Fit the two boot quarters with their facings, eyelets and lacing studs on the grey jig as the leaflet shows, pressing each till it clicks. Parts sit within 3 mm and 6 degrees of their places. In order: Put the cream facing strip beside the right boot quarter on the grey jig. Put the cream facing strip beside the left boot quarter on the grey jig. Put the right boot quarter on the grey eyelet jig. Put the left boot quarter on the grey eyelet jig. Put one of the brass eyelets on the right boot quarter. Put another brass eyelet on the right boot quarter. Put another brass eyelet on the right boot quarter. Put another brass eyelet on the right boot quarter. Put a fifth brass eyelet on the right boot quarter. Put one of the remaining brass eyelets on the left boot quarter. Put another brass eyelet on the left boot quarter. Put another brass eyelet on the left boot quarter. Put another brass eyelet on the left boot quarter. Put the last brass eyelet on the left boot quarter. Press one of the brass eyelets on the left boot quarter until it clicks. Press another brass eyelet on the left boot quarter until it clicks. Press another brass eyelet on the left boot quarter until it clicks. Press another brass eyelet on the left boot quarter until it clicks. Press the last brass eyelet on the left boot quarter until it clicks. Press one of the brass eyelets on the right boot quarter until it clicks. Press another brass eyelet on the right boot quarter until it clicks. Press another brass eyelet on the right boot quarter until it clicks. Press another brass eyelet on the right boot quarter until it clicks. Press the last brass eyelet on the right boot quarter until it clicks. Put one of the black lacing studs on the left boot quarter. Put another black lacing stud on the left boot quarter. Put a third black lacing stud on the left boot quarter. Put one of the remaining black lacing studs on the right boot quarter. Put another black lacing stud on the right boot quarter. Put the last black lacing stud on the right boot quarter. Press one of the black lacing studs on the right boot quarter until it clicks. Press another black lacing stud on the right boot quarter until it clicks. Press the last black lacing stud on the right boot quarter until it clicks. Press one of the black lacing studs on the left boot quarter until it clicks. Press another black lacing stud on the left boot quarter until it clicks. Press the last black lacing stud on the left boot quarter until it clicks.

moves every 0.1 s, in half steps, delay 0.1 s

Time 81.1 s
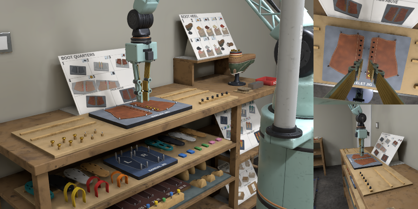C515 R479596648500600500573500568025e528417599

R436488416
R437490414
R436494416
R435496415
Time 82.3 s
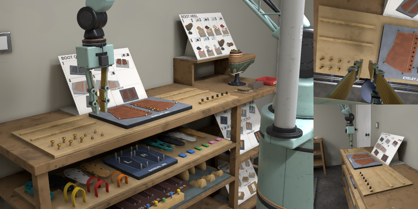C515 R438594592501600501573498568025e504416563

R436514416
R438518418
R445526426
R454532441
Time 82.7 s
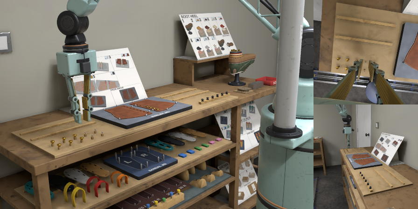C515 R425597574501600501573498568025e495420552

R474540465
R490542487
R498530499
R499518502
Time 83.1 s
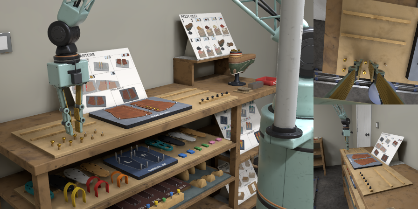C515 R420605567501600501573499568025e488426547

R501508503
hold
R500500500
hold
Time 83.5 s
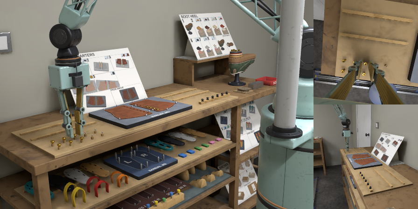C515 R420607567500600500573500568025e487427548

R500500500500500500482
hold
hold
hold
hold
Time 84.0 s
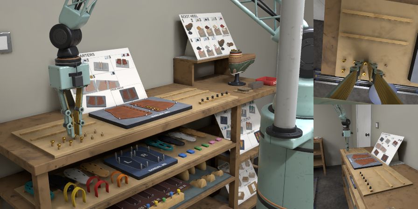C515 R420607567500600500573500568013e487427548

hold
hold
hold
R500482500
R503464503
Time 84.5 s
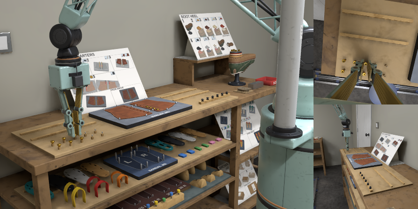C515 R420607567500600500573500568012e487427548

R516452522
R530456546
R545462568
R554472580
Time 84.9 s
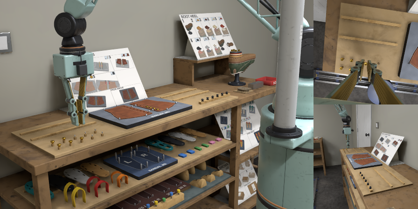C515 R424597574500600500573500569012e494421550

R557482588
R562486588
R561490590
R559492589
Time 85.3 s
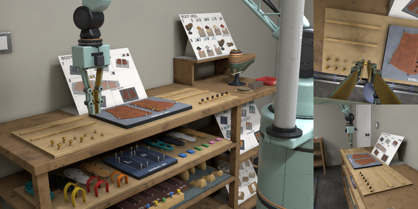C515 R437593593499600499573501569012e503416561

R559494589
R559498589
R560498587
R559500589
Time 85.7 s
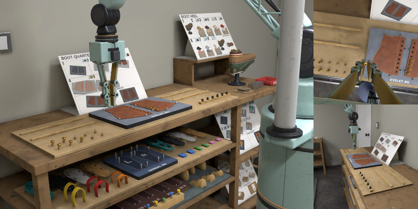C515 R450592613499600499573501569012e511414573

R559502589
R559504589
R559508589
R559508589
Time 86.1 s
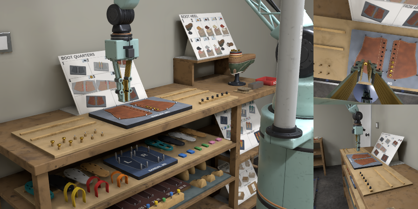C515 R463592632499600499573501568012e519415585

R559512589
R558516587
R553522580
R546528566
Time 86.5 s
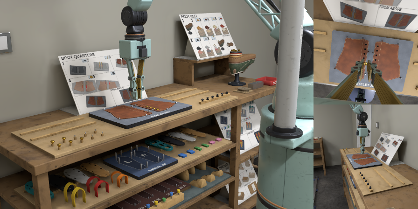C515 R475595651499600499573501568012e526418597

R528534541
R511536520
R502530505
R500518500
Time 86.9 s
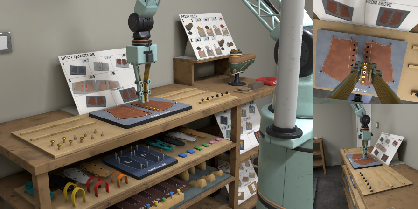C515 R481602659500600499573501568012e528423605

R498506499
hold
hold
hold
R500506500
